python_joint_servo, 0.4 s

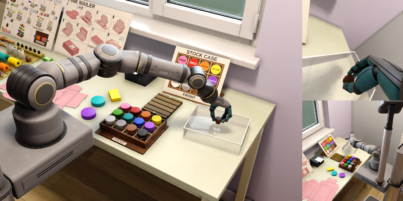R joints -3 92 -72 54 80 37 0, 616 -303 74, -1 0 -100, 64 -77 0, 19, tips 12 21 105, 18 53 105, 3 53 105. Torso joints 582. Base. Camera -359 -742 894, 64 50 -58, 63 -78 2
arm.servo_j([-0.044, 1.609, -1.250, 0.935, 1.400, 0.648, 0.005])
arm.gripper.move(0.019)
arm.move_thumb(0.012, 0.021, 0.105)
arm.move_index(0.018, 0.053, 0.105)
arm.move_middle(0.003, 0.053, 0.105)
torso.move(0.582)
base.move(0.000, 0.000, 0.000)

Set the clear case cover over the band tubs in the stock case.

arm.servo_j([-0.082, 1.552, -1.275, 1.004, 1.408, 0.690, -0.031])
arm.gripper.move(0.003)
arm.move_thumb(0.013, 0.034, 0.102)
arm.move_index(0.018, 0.046, 0.103)
arm.move_middle(0.004, 0.049, 0.104)
